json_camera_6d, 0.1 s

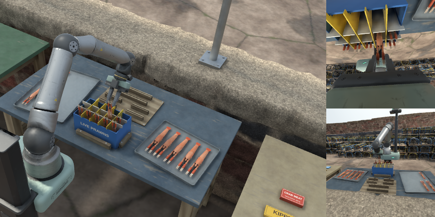R -254 -28 1745, -37 93 8, 88 37 -28, 25. Base. Camera 1401, 11 -74 -67
{"arm": {"position": [-0.254, -0.028, 1.745], "rotation": [0.292, 0.033, 0.956, 0.883, 0.373, -0.283], "gripper": 0.025}, "base": [0.000, 0.000, 0.000]}

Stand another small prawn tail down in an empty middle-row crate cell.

{"arm": {"position": [-0.257, 0.002, 1.774], "rotation": [0.295, 0.028, 0.955, 0.883, 0.374, -0.283], "gripper": 0.020}, "base": [0.000, 0.000, 0.000]}
